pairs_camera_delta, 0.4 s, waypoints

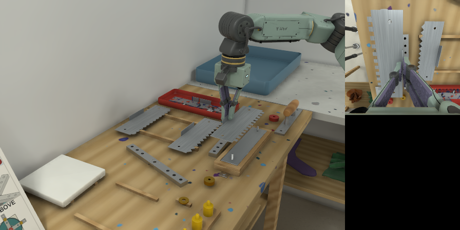R 160 -5 1036, -1 90 43, -85 -24 48, 1. Base. Camera 1366, 0 -90 -43

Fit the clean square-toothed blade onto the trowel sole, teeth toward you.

position x=+27 y=+37 z=-2 rotation rx=-0.5 ry=+0.3 rz=-0.5 grip=-1 | base forward=+0 left=+0 turn_left=+0.0
